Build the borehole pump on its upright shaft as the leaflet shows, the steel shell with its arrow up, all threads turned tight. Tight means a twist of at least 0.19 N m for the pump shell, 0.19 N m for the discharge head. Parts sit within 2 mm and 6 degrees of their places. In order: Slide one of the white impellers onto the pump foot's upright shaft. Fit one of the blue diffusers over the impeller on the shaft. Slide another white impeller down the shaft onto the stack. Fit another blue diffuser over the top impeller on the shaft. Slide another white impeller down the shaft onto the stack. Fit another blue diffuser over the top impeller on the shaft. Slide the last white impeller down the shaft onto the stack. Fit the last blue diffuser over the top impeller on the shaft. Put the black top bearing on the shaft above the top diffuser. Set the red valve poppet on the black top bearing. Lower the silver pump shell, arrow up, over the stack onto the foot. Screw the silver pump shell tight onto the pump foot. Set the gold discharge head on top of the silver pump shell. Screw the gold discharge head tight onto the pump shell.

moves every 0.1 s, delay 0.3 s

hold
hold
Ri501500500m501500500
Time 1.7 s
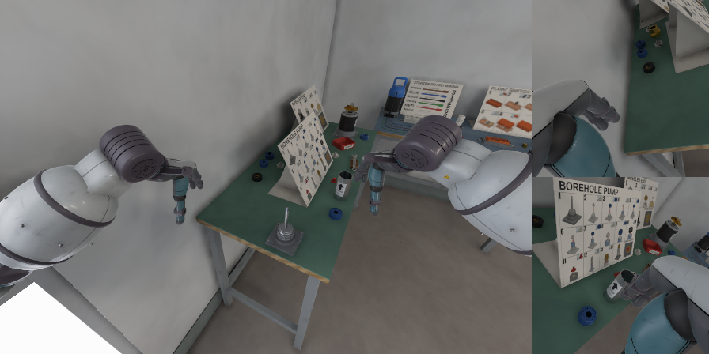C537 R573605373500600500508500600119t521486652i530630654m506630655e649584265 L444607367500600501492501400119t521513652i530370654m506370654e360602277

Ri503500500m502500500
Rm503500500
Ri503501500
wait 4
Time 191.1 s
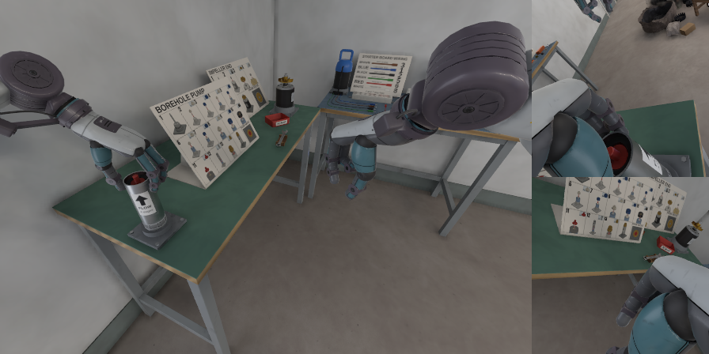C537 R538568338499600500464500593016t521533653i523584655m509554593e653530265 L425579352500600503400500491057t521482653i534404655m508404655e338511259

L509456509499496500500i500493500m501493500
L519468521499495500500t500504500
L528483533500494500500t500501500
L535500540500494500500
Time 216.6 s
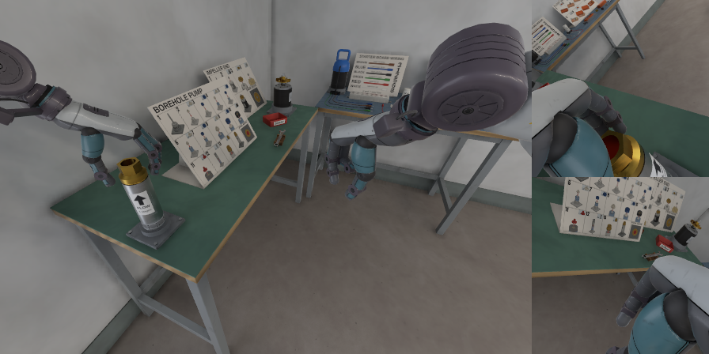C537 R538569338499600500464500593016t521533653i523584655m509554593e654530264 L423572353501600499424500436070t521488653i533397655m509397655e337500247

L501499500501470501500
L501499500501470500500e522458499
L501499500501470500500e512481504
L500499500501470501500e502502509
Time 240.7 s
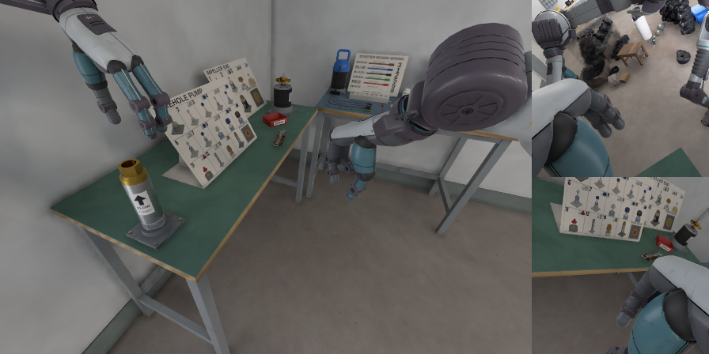C537 R538569338499600500464500593016t521533653i523584655m509554593e653530265 L440538346501600501411501545090t521497653i534387655m509387654e352492272

hold
hold
hold
hold
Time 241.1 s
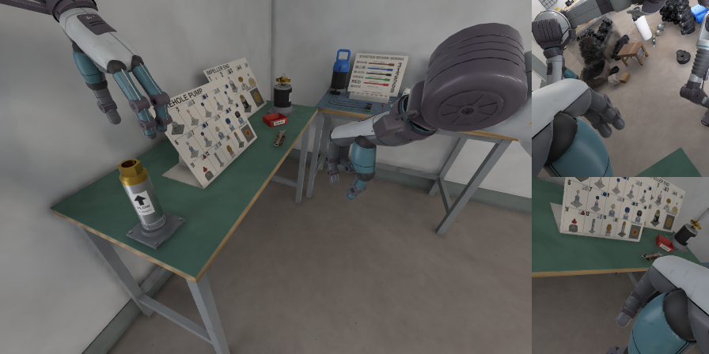C537 R538569338499600500464500593016t521533653i523584655m509554593e653530265 L440538346501600501411501545090t521497653i534387655m509387654e352492272

done
